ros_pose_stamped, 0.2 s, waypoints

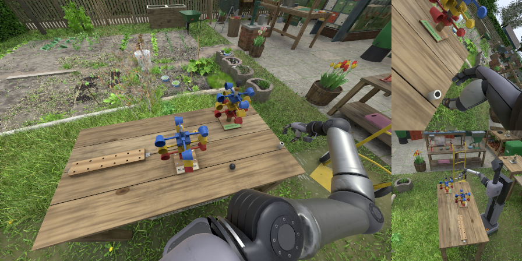R 197 -671 107, 1 0 -100, 94 -33 0, 41, tips 13 13 105, 20 66 105, 6 66 105, -8 34 55. Base. Head -33 50. Camera 114 -45 645, 54 -35 -77, -54 -84 0
pose: {position: {x: 0.1971, y: -0.6713, z: 0.1075}, orientation: {x: -0.815, y: -0.580, z: -0.004, w: 0.000}}
gripper: {position: 0.0407}
thumb: {thumb_x: 0.0126, thumb_y: 0.0126, thumb_z: 0.1046}
index: {index_x: 0.0202, index_y: 0.0657, index_z: 0.1053}
middle: {middle_x: 0.0056, middle_y: 0.0661, middle_z: 0.1050}
ring: {ring_x: -0.0083, ring_y: 0.0335, ring_z: 0.0554}
base: {forward: 0.0000, left: 0.0000, turn_left: 0.000}
head: {pan: -0.576, tilt: 0.871}

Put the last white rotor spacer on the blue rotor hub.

pose: {position: {x: 0.1969, y: -0.6728, z: 0.0646}, orientation: {x: -0.815, y: -0.580, z: -0.002, w: -0.001}}
gripper: {position: 0.0409}
thumb: {thumb_x: 0.0127, thumb_y: 0.0124, thumb_z: 0.1046}
middle: {middle_x: 0.0055, middle_y: 0.0661, middle_z: 0.1050}
ring: {ring_x: -0.0083, ring_y: 0.0335, ring_z: 0.0555}
base: {forward: -0.0002, left: -0.0004, turn_left: 0.000}
head: {pan: -0.573, tilt: 0.871}
